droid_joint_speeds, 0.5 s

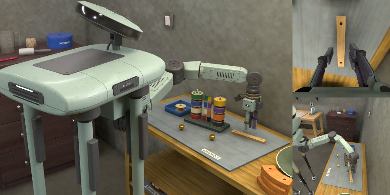R joints -11 108 96 79 71 87 -154, 746 -286 70, 0 0 -100, 100 -3 0, 42. Torso joints 618. Base. Camera -832 -916 866, 73 58 -37, 62 -79 0

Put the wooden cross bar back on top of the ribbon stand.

[0.00, -0.02, 0.02, 0.02, 0.02, -0.03, -0.01, 0.65, 0.000, 0.000, 0.000, 0.000]
